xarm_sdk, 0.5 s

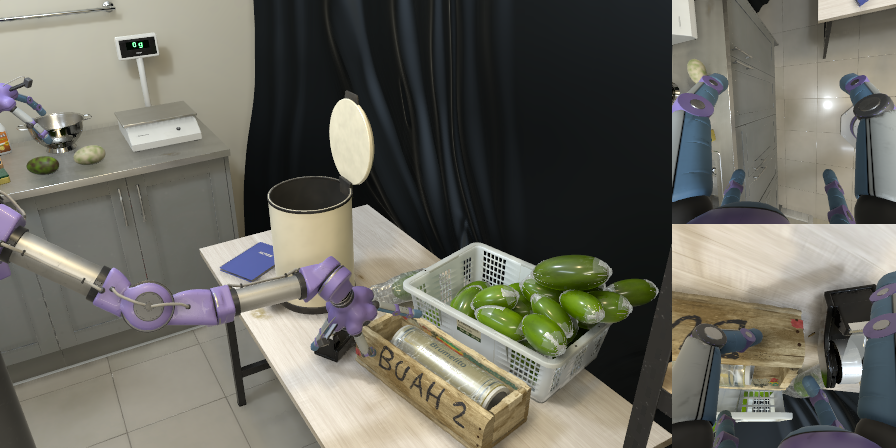R 707 -692 822, 49 -1 -87, 64 68 35, 90, tips 0 -55 179, 144 0 159, 0 55 179, -140 0 163. L 431 401 1232, 37 14 -92, 31 -95 -2, 195, tips 0 110 179, 110 0 179, 0 -110 179, -110 0 179. Camera -307 -1477 1812, 67 58 -46, 64 -77 -4
right.set_servo_cartesian([707.0, -691.6, 821.9, 157.8, 20.2, 128.7])
right.set_gripper_position(391)
right.move_thumb(0.0, -54.6, 179.3)
right.move_index(144.1, 0.0, 159.3)
right.move_middle(0.1, 54.9, 178.8)
right.move_ring(-140.0, -0.2, 162.7)
left.set_servo_cartesian([431.0, 401.1, 1232.0, -178.9, -23.1, 17.4])
left.set_gripper_position(850)
left.move_thumb(0.0, 109.8, 178.8)
left.move_index(109.9, 0.0, 178.8)
left.move_middle(0.0, -109.9, 178.8)
left.move_ring(-109.9, 0.0, 178.8)

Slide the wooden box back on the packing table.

right.set_servo_cartesian([709.7, -691.2, 823.9, 157.7, 20.8, 129.1])
right.set_gripper_position(450)
right.move_thumb(0.0, -64.7, 178.3)
right.move_index(146.3, 0.0, 157.7)
right.move_middle(0.1, 65.9, 178.7)
right.move_ring(-145.6, -0.2, 157.1)
left.set_servo_cartesian([431.4, 401.0, 1232.0, -179.0, -23.1, 17.4])
